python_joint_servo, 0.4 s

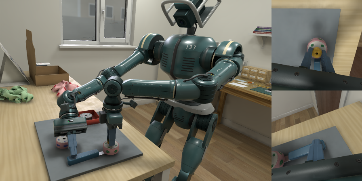R joints 60 8 -45 36 -94 55 -64, 683 -30 849, 33 72 -61, 91 -42 1, 0. L joints 78 6 -84 59 -103 87 -157, 551 10 863, 1 -1 -100, 50 87 0, 24. Torso joints 373. Base. Camera 1001 489 1272, -73 -61 -31, -66 75 8
right.servo_j([1.053, 0.137, -0.782, 0.635, -1.634, 0.963, -1.111])
right.gripper.move(0.000)
left.servo_j([1.361, 0.099, -1.469, 1.032, -1.794, 1.519, -2.735])
left.gripper.move(0.024)
torso.move(0.373)
base.move(0.000, 0.000, 0.000)

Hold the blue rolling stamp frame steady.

right.servo_j([1.054, 0.129, -0.786, 0.611, -1.637, 0.966, -1.118])
right.gripper.move(0.001)
left.servo_j([1.361, 0.099, -1.472, 1.032, -1.796, 1.520, -2.731])
left.gripper.move(0.037)
